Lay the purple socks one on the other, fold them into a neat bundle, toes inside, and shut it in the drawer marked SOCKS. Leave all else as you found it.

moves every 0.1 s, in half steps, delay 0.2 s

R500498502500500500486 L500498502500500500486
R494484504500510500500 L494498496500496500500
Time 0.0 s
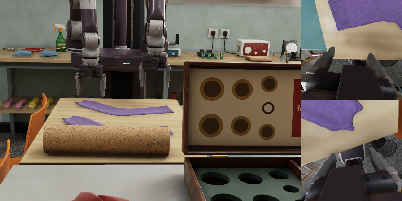C515 R439601643500600501401500511094e430480669 L507585624500600499401500510094e507471665

R482460506500528500473 L486496488500492500482
R464448510500542500500 L480494484500488500500
R446446515500550500483 L478494480500486500483
R428452519500554500500 L478496480500484500500
R418462523500554500487 L478494480500484500487
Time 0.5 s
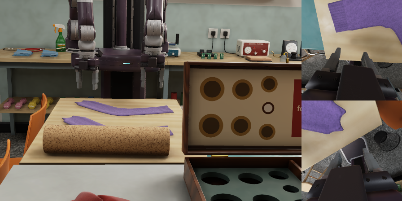C515 R434593644500600500406500534048e426474674 L504584621500600500400500503048e506472664

R418470523500550502500 L480494484500486500500
R424476521500546502500 L484496486498488500500
R446482515500532502500 L490498490498490500500
R476490508 L496498496
hold
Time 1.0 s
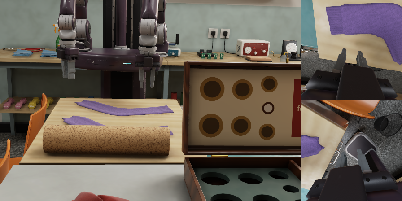C515 R415584649501600500429501571032e414467685 L499583616500600500400500491032e503474661

hold
hold
hold
hold
L500496504
R500498502
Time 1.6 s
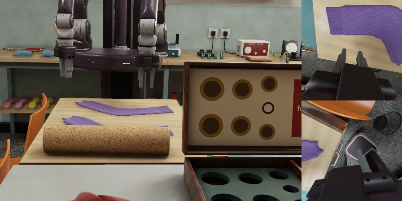C515 R412583650500600500433500574032e413466686 L499583615500600500401500489032e503474661

R500498502500502500500
hold
hold
B501501502
B505504513
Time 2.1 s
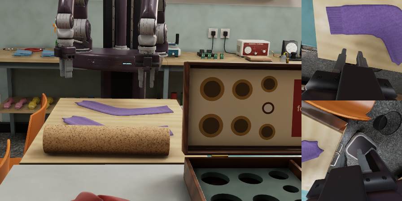C515 R412583650500600500434500575032e413466686 L499583615500600500401500489032e503473661

R500498502 B513509530
B519514544
B521517549
B519516545
B513510532
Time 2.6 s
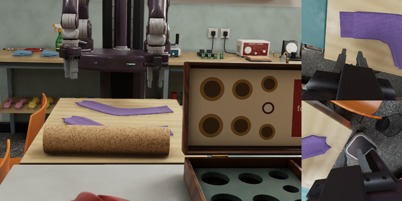C515 R421583641500600499428501569032e420466677 L510583614500600499402500480032e512474660

B506504513
hold
hold
hold
hold
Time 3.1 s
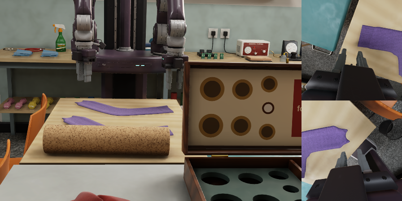C515 R434583631500600500422500562032e429466667 L526583612500600500404500471032e522473659

hold
hold
R498498498 L498498498
R499502471498502502500 L494502466496502499500
R501508441 L493506431490504498500
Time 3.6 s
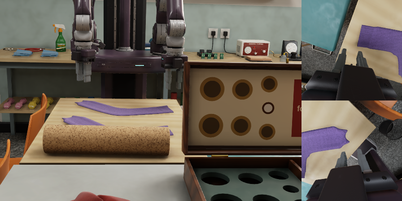C515 R434583631500600500422500562032e429466667 L526583612500600500404500471032e522473658

R501510421498504502500 L491510411488504498500
R500510413498504502500 L488510404486504497500
R500508413495504503500 L486508402484504497500
R500508414495504503500 L486508402484504497500
R502510415495504503500 L489508400484504497500
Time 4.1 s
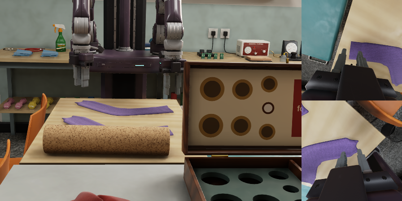C515 R434585614499600499423500564032e430471656 L523585593502600492403500474032e520481649

R502510413495504503500 L489508400485504495500
R501508411493506503500 L489508400485506495500
R500508413 L489508398484506497500
R500510413495504503500 L489508400484504497500
R500510413495504503500 L486508402482504497500
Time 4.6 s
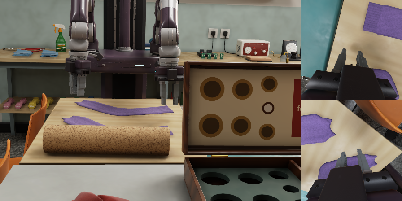C515 R434588592496600497426499567032e431482641 L520588568504598481403500478032e518495636

R501508421496504501500 L487508406484504497500
R501506433494504501500 L491506421486504497500
R501502462 L496502456
R502498490498500502500 L498498487
L500496500
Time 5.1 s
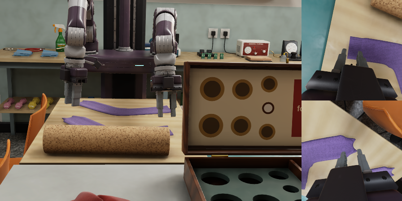C515 R434592567494600494429500570032e432497629 L516591540506595468402500482032e515519626

R500498502
hold
hold
hold
hold
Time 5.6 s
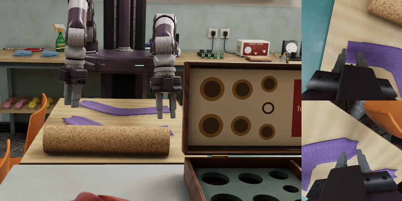C515 R435592565493600493429500570032e432498628 L516591538506594467402500482032e515523625

L501496506
hold
L501498504
hold
hold
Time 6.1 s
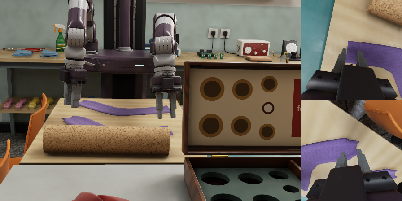C515 R434592565493600493429500570032e432498628 L516591538506594466402500482032e515522625

R500510502 L500510502496498499500
R502530500 L500532500492494499500
R502542498 L500544498492494499500
R501540496498500500500 L498542498494496499500
R500530500 L500530498
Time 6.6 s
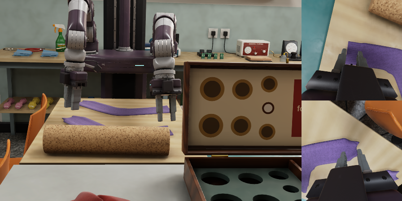C515 R435594565493600493429500570032e432500627 L516593537507593465402500481032e515522625

R500514502 L500512500
R500504502 L500508502
R500504500 L500506502
R500506500
R500506500500500500497
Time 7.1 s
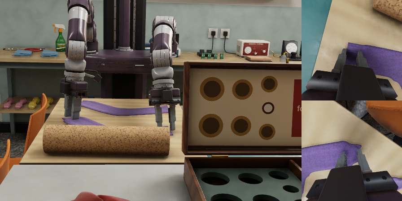C515 R435602564493599493429500570032e432505625 L516600536509592462402500478032e515527624

R500506500500500500490 L499506504500500502492
R502504498 L495506503
R505504497500500500493 L492506500500500500490
R507506495 L490506500
R507504497502500500494 L489506502502500500495
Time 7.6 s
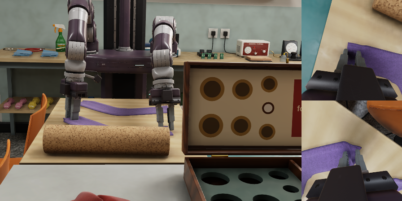C515 R435603564493599492429501570022e432506625 L516600536508592461402499478024e515527625

R507504497 L491506502
R505504497500500502495 L491506502500500500495
R507504497 L492506500
R505506497500500500500 L493506503
L495506503
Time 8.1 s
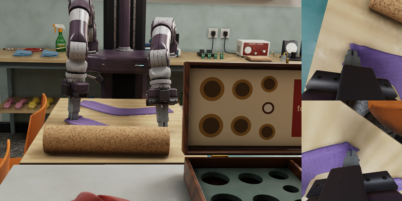C515 R436603562493599493429500570002e433507624 L514600536508592461402500478004e513528624

hold
hold
R501480506 L501482506
R502456513 L500458512
R501440525 L501438525
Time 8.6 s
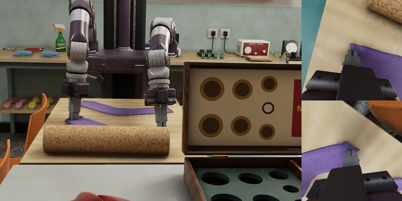C515 R437603562493600493429500570002e434508624 L513600535508592461402500478004e513529624

R501436537 L501434537
R502440541 L502438545
R503450539 L502448543
R501470527 L503470527
hold
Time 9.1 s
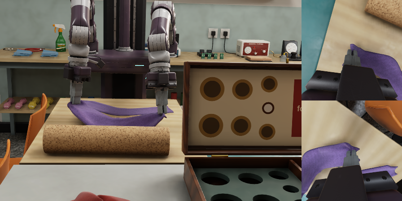C515 R437590567493599492429501570002e433494631 L513588541508592461402500478004e513508630

L500500500
L500498500
hold
hold
R501496504
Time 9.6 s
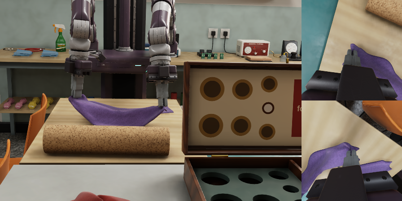C515 R438585571493600493429500570002e433490634 L513583545508592462402500478004e513503632

hold
hold
hold
hold
R496494534502496498500 L500496541512498502500
R494492566503494496500 L501494582524496504500
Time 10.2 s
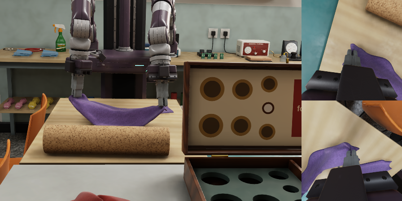C515 R438585572493599493429500570002e433490634 L513583545508592461402500478004e513503632

R492488584505492495500 L502490606529496508500
R491490590507492493500 L503490615533494508500
R491496590509492494500 L503496615535494509500
R491502588509492496500 L501502612535494509500
R495510580507494497500 L502510598528496505500
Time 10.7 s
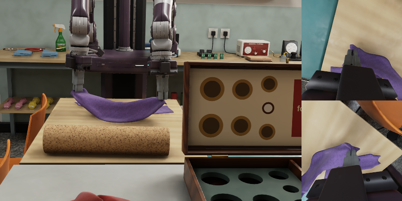C515 R436583588497600495425501566002e431480644 L514581566505598480403499475004e514492638

R498520573505496497500 L504522584518498503500
R504536566 L507536573
R506548556 L507548560
R506548544 L507548546
R506544534 L506544534
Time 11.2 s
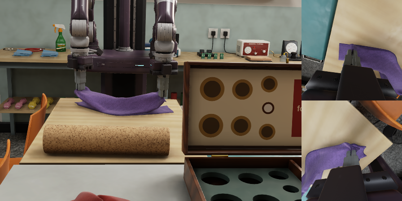C515 R435587607500600500422500563002e430475651 L514585589500600499404500472004e516485645

R503542525 L503542525
R503538519 L502538521
R502522511 L501522515
hold
hold
